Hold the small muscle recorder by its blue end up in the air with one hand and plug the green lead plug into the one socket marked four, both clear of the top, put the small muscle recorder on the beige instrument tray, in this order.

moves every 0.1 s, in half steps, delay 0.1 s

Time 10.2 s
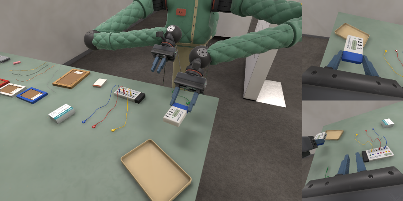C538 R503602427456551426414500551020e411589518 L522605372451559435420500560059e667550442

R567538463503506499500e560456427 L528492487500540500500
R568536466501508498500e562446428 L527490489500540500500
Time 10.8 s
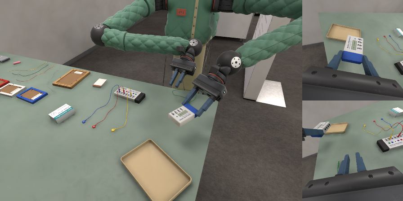C538 R521612417451552430418500557020e430573498 L529604368432559457447500585059e676537447

R550526475500504500500e565462452 L518492495500526500500e506528499
R555530471501506498500e572458452 L519494496500526500500e510564499
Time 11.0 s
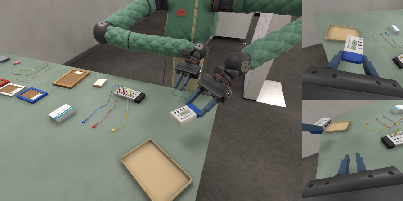C538 R528616414449552431419500559020e436568493 L532603367427559465457500590059e678538448

R552530472501506498500e573454455 L517494497499522502500
R545524475501504498500e572448459 L513494499499518502500
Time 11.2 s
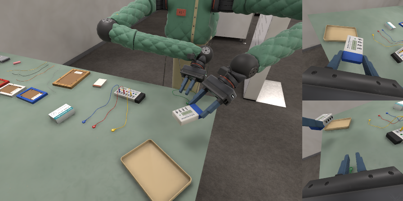C538 R533620410448552432420499561020e444563488 L534603366424558471464500593059e681544449

R535516483501504498500e559458469 L503494502
R524510489e542476480 L499494504
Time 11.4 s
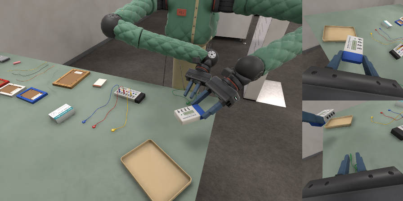C538 R537622408447552433421500562020e450557485 L535603366423558473466500594059e681547449

R511504498e524492489
Re513502494
